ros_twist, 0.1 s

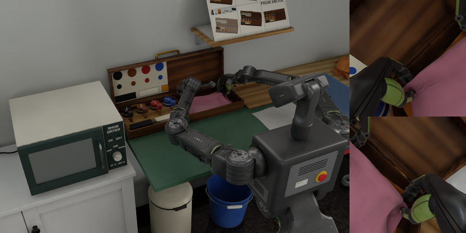R 706 -109 40, 23 4 -97, 95 20 23, 19, tips 15 29 124, 23 64 126, 6 63 126, -10 40 66, -21 39 59. L 719 90 39, 23 -4 -97, -95 21 -23, 19, tips 15 -30 124, 24 -63 125, 6 -64 126, -10 -40 66, -22 -39 59. Base. Camera -753 804 1056, 76 -33 -57, -40 -92 0

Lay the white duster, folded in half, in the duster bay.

right_twist: {linear: {x: -0.029, y: 0.009, z: 0.082}, angular: {x: -0.01, y: 0.14, z: 0.00}}
right_gripper: {position: 0.020}
right_thumb: {thumb_x: 0.000, thumb_y: 0.000, thumb_z: 0.000}
right_index: {index_x: 0.000, index_y: 0.000, index_z: 0.000}
right_middle: {middle_x: 0.000, middle_y: 0.000, middle_z: 0.000}
right_ring: {ring_x: 0.000, ring_y: 0.000, ring_z: 0.000}
right_little: {little_x: 0.000, little_y: 0.000, little_z: 0.000}
left_twist: {linear: {x: -0.034, y: 0.002, z: 0.077}, angular: {x: 0.00, y: 0.14, z: -0.01}}
left_gripper: {position: 0.019}
left_thumb: {thumb_x: 0.000, thumb_y: 0.000, thumb_z: 0.000}
left_index: {index_x: 0.000, index_y: 0.000, index_z: 0.000}
left_middle: {middle_x: 0.000, middle_y: 0.000, middle_z: 0.000}
left_ring: {ring_x: 0.000, ring_y: 0.000, ring_z: 0.000}
left_little: {little_x: 0.000, little_y: 0.000, little_z: 0.000}
cmd_vel: {linear: {x: 0.000, y: 0.000}, angular: {z: 0.00}}
